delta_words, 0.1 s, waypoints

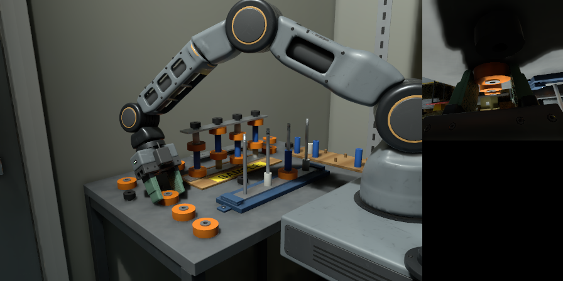R -108 300 721, 35 84 -42, 77 0 64, 47. Base. Camera 1182, -1 25 97, 100 3 0

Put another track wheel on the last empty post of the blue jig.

R right 2 up 10 away 1 tipaway 0 close 10 B500500501
